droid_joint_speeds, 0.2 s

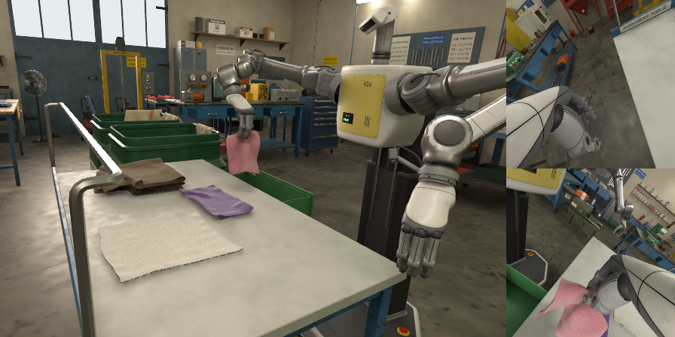R joints 87 74 -79 124 122 -54 -41, 506 -169 1031, 0 -5 -100, -16 99 -5, 0, tips 18 48 133, 20 64 136, 5 61 136, -11 55 131. L joints 39 108 -72 121 55 -44 83, 474 590 921, -14 -10 -98, -81 -55 17, 31, tips 15 -27 134, 25 -74 136, 7 -75 136, -11 -75 132. Torso joints 720. Base. Camera 977 976 1236, -40 -88 -26, -92 40 4

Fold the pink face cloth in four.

[0.05, -0.35, 0.00, -0.04, -0.23, 0.14, 0.36, 1.00, 0.000, 0.000, 0.000, 0.000, 0.000, 0.000, 0.000, 0.000, 0.000, 0.000, 0.000, 0.000, 0.00, 0.00, 0.00, 0.00, 0.00, 0.00, 0.00, 0.70, 0.000, 0.000, 0.000, 0.000, 0.000, 0.000, 0.000, 0.000, 0.000, 0.000, 0.000, 0.000, 0.000, 0.000, 0.000, 0.00]
